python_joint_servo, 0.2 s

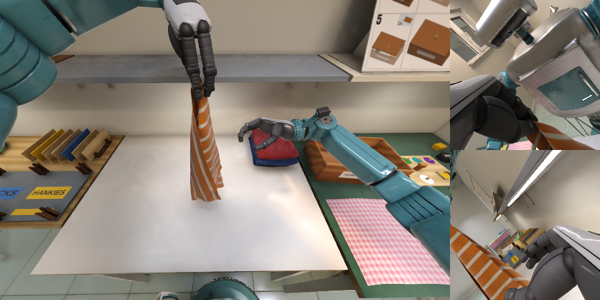R joints 57 38 -47 85 135 -65 9, 471 -71 1052, -66 74 -13, 75 67 0, 44, tips 15 17 124, 21 76 125, 4 76 125. L joints 121 11 -90 54 -18 113 94, 414 42 1224, -24 -13 -96, 85 45 -28, 0, tips 15 -43 124, 22 -50 126, 5 -48 125. Torso joints 281. Base. Head 0 46. Camera 159 0 1338, 70 0 -72, 0 -100 0
right.servo_j([1.002, 0.663, -0.815, 1.478, 2.364, -1.132, 0.165])
right.gripper.move(0.044)
right.move_thumb(0.015, 0.017, 0.124)
right.move_index(0.021, 0.076, 0.125)
right.move_middle(0.004, 0.076, 0.125)
left.servo_j([2.116, 0.198, -1.571, 0.949, -0.309, 1.966, 1.638])
left.gripper.move(0.000)
left.move_thumb(0.015, -0.043, 0.124)
left.move_index(0.022, -0.050, 0.126)
left.move_middle(0.005, -0.048, 0.125)
torso.move(0.281)
base.move(0.000, 0.000, 0.000)
head.move(-0.001, 0.799)

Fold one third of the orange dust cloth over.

right.servo_j([1.078, 0.581, -0.840, 1.378, 2.364, -1.229, 0.164])
right.move_thumb(0.015, 0.018, 0.124)
right.move_index(0.021, 0.077, 0.125)
right.move_middle(0.004, 0.077, 0.125)
left.servo_j([2.119, 0.173, -1.565, 0.946, -0.312, 1.990, 1.621])
left.move_thumb(0.019, -0.072, 0.108)
left.move_index(0.018, -0.028, 0.115)
left.move_middle(0.005, -0.037, 0.119)
head.move(-0.001, 0.796)
